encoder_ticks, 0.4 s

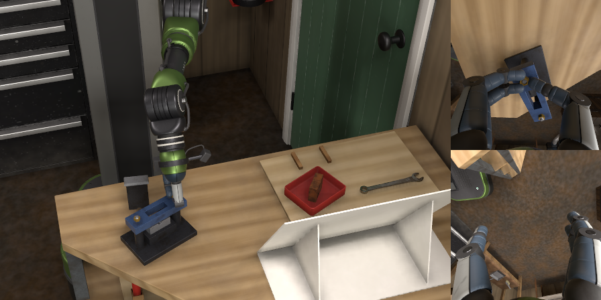R joints -2 55 20 1 -115 2, 661 -198 184, 0 0 -100, 100 0 0, 126, tips 0 -75 146, 12 74 147, -12 74 147. L joints 0 2 91 -14 -55 -158, 544 243 100, 0 0 -100, 95 30 0, 4, tips 0 12 129, 12 -9 131, -12 -9 130. Torso joints 828. Base. Camera 1667 448 1285, -74 -6 -67, -8 100 0
2025,2672,2276,2064,741,2072,126,0,-75,146,12,74,147,-12,74,147,2048,2070,3080,1890,1423,248,4,0,12,129,12,-9,131,-12,-9,130,828,0,0,2048

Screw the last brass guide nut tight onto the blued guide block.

2025,2673,2274,2064,742,2072,126,0,-75,146,12,74,147,-12,74,147,1987,2137,3002,1612,1143,857,18,0,19,130,12,-17,130,-12,-15,130,828,0,0,2048
